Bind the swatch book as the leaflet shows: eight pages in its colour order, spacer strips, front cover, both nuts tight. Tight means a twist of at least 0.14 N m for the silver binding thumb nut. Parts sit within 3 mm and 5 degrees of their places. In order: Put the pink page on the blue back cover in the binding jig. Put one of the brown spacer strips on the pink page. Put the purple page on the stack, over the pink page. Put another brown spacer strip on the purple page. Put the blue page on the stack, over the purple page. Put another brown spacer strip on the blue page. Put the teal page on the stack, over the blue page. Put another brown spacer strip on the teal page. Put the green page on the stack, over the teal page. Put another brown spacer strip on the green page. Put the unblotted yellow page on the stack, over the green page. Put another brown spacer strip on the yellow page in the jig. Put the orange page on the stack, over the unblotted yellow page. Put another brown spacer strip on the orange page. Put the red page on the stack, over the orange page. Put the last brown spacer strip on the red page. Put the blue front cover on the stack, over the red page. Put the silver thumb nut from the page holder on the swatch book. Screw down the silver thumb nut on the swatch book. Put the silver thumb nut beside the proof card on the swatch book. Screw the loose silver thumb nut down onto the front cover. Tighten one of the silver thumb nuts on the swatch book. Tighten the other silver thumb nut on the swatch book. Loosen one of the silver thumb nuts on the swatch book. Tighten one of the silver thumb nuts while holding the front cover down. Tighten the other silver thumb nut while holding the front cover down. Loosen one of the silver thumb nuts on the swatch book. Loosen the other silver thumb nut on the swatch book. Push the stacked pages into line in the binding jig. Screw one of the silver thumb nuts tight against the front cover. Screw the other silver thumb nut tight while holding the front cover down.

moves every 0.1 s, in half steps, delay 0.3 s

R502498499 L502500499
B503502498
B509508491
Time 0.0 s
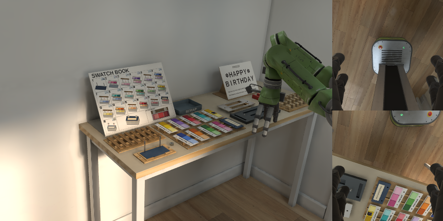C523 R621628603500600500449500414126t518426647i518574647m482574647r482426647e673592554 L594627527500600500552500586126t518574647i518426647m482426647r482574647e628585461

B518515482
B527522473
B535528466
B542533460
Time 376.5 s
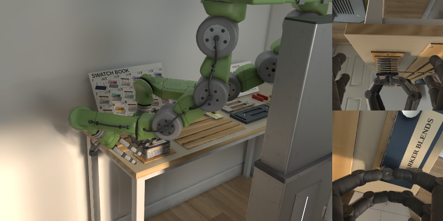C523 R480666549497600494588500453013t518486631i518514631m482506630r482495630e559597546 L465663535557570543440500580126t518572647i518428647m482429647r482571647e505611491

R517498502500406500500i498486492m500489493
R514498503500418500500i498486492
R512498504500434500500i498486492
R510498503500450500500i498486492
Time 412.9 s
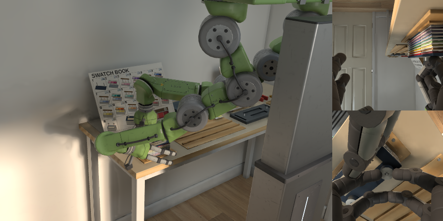C523 R482666558501600507401500511013t518485631i518514631m482505629r482495629e559600546 L497660531570540559437497577126t518571647i518428647m482429647r482571647e522600485

Rt500504498i500493497m500494497r500506497
Rt500499500i500500501m500500501r500500501
Rt500499500i500501500m500501500r500499500
Rt500498500i500502500m500501500r500498500 Lt503497501
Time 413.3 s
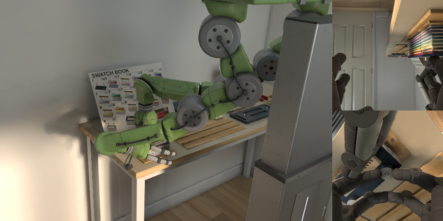C523 R482666558501600507401500512013t518485631i518514631m482505629r482495629e559600546 L497660531570540559437497578126t518571647i518428647m482429647r482571647e522600485

Rt500498500i500503500m500502499r500498499
Rt500495499i500506499m500507499r500493499
Rt500493500i500507500m500512500r500489500
Rt500497500i500504500r500489501
Rt500501500i500500501 Lt504497501
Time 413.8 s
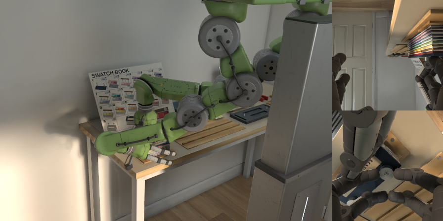C523 R482666558501600507401500512019t518482631i518517631m482508630r482492630e558600546 L497660531570540559437497578126t518572647i518428647m482429647r482571647e522600485

Rt500503500i500498500
hold
hold
hold
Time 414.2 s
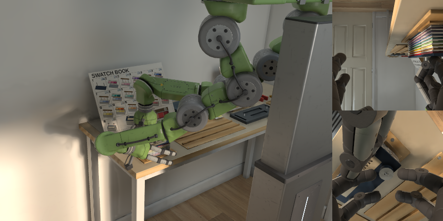C523 R482666558501600507401500512026t518479631i518520631m482519630r482481630e558600546 L497660531570540559437497578126t518572647i518428647m482429647r482571647e522600485

R501494498500494500500
R500490500500486500500
R499486502500476500500
R501484503500470500500
R507488508500466500500
R518496514500464500500
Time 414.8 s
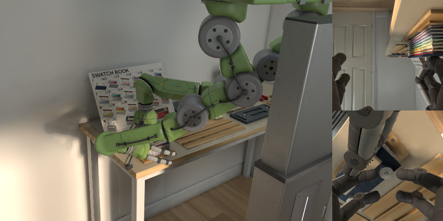C523 R482665558501600507400500507024t518480631i518520631m482519630r482481630e559600546 L497660531570540559437497578126t518572647i518428647m482429647r482571647e522600485

R523500517500462500500
R520500517500462500500
R520500517500462500500
R522500518501464498500
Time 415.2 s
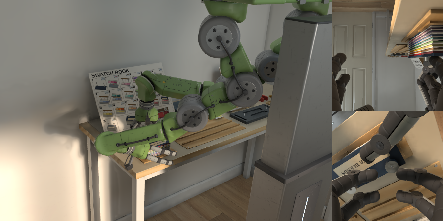C523 R483663559499600507402500482024t518480631i518520631m482519630r482481630e561601547 L497660531570540559437497578126t518572647i518428647m482429647r482571647e522600485

R521498516501464498500
R521500516500462500500
R521500516500462500500
R523500517500464500500
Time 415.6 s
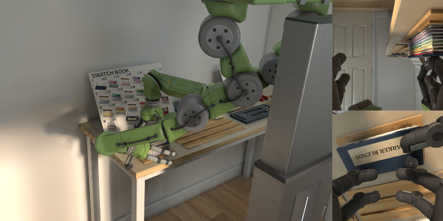C523 R488663563497600506411500455024t518480631i518520631m482519630r482481630e566604548 L497660531570540559437497577126t518572647i518428647m482429647r482571647e522600485

R519500515500466500500
R519504512500468500500
R511508506500474500500 Lt504497501
R504512500500482500500
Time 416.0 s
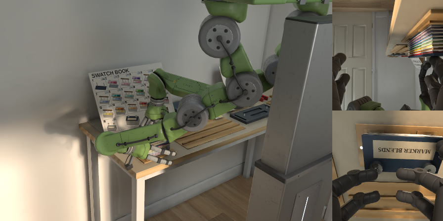C523 R492663567495600505427500432024t518480631i518520631m482519630r482481630e571607549 L497660531570540559437497578126t518572647i518428647m482429647r482571647e522600485

hold
R501502498500498500500
hold
hold
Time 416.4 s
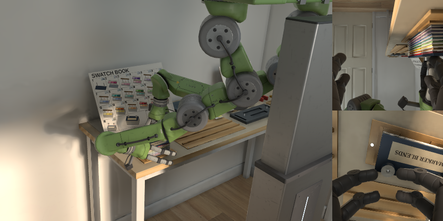C523 R494665568494600504442500419024t518480631i518520631m482519630r482481630e573608550 L497660531570540559437497577126t518572647i518428647m482429647r482571647e522600485

R503500499
R501502498
R501504498
hold
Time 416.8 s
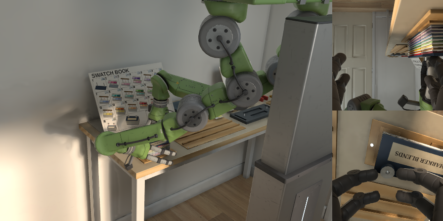C523 R494665568494600504443500418024t518480631i518520631m482519630r482481630e573608550 L497660531570540559437497578126t518572647i518428647m482429647r482571647e522600485

R501502498
hold
hold
R502498501
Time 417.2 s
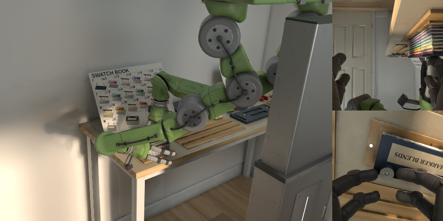C523 R494666568494600504442500418024t518480631i518520631m482519630r482481630e573608550 L497660531570540559437497578126t518572647i518428647m482429647r482571647e522600485

Lt504498501
Lt504498500
hold
R502498501
Rt500506500i500495500m500495500r500505500
hold
R502500501i500495500m500495500r500505500
Rt500498500i500495500m500495500r500505500
